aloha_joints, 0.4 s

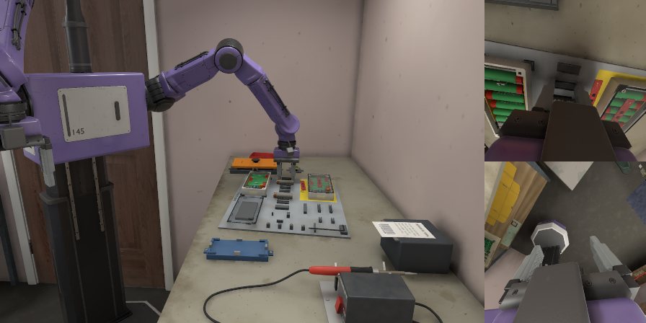R joints 169 -16 -13 122 40 -63 -8, 416 -279 229, 0 0 -100, 0 -100 0, 94. L joints 125 23 -42 92 50 -44 62, 381 595 18, 1 1 -100, 83 56 1, 40. Torso joints 750. Base. Camera 1125 -410 439, -67 69 -27, 72 70 -1
[2.176, 0.407, -0.730, 1.604, 0.868, -0.770, 1.077, 0.42, 2.951, -0.285, -0.233, 2.121, 0.694, -1.092, -0.136, 1.00, 0.750, 0.000, 0.000, 0.000]

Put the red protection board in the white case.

[2.219, 0.383, -0.737, 1.708, 0.869, -0.725, 1.047, 0.00, 2.954, -0.284, -0.234, 2.125, 0.693, -1.091, -0.138, 1.00, 0.750, 0.000, 0.000, 0.000]
